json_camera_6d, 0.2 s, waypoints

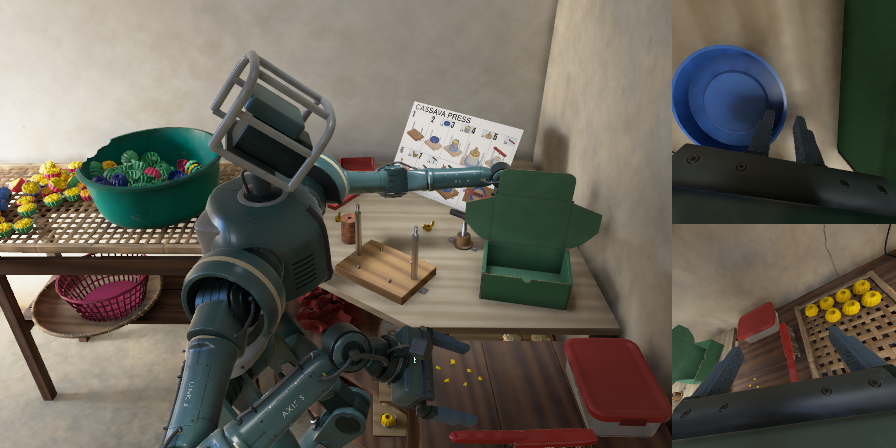R 201 248 894, 89 33 30, -5 75 -66, 110. L 502 48 1665, 21 88 43, -53 48 -71, 26. Base. Camera 986, -4 -85 -53
{"right": {"position": [0.201, 0.248, 0.894], "rotation": [0.444, -0.573, -0.689, -0.054, 0.750, -0.659], "gripper": 0.110}, "left": {"position": [0.502, 0.048, 1.665], "rotation": [0.824, 0.078, -0.561, -0.525, 0.477, -0.705], "gripper": 0.026}, "base": [0.000, 0.000, 0.000]}

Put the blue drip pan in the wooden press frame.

{"right": {"position": [0.201, 0.248, 0.894], "rotation": [0.444, -0.573, -0.689, -0.054, 0.750, -0.659], "gripper": 0.110}, "left": {"position": [0.505, 0.058, 1.671], "rotation": [0.824, 0.077, -0.562, -0.525, 0.477, -0.704], "gripper": 0.026}, "base": [0.000, 0.000, 0.000]}
